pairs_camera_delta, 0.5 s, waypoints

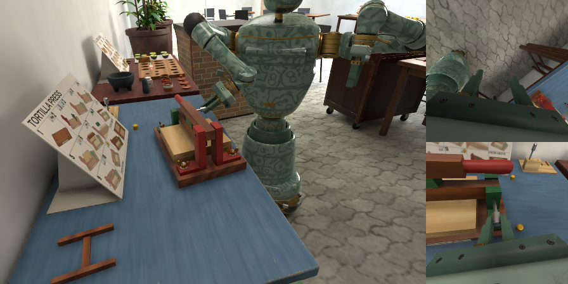R -34 -137 1003, -80 59 14, -38 -67 64, 17. L 480 -203 846, -9 93 37, -61 24 -76, 60. Base. Camera 483, -3 -86 -51

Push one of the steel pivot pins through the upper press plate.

R: position x=-12 y=+3 z=-4 grip=-17 | L: position x=+0 y=+0 z=+0 | base forward=+0 left=+0 turn_left=+0.0
